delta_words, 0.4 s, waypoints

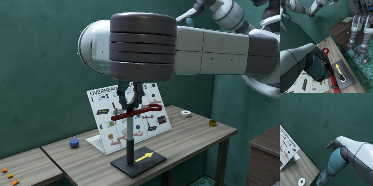R 244 159 1511, 0 100 0, -86 0 51, 119, tips 21 -14 152, 34 130 154, 9 130 155. L -35 348 944, 0 100 0, -72 0 -70, 25, tips 21 -34 153, 34 -81 154, 9 -78 154. Camera 627, 0 31 95, 100 -1 0

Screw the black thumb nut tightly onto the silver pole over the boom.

R up 1 tipaway 0t500500500i499500500m499500500 L right 4 near 1 tipnear 1 cw 54 close 15t501486497i499506499m500506498
